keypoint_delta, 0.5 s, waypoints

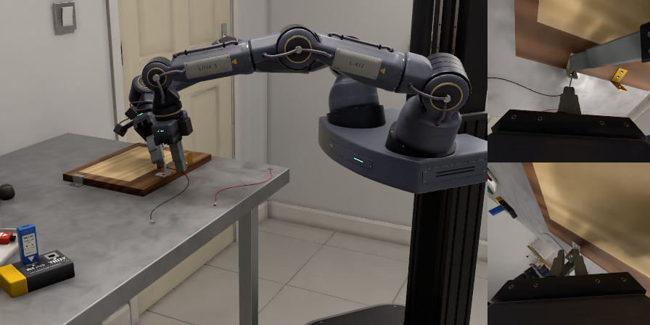R -208 472 1454, 24 59 -77, 34 69 64, 16. L -151 475 1421, 18 98 2, 27 -7 96, 0. Camera 1372, 0 31 95, 100 1 0

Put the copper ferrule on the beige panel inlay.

R510504496500500499499500499 L500500500
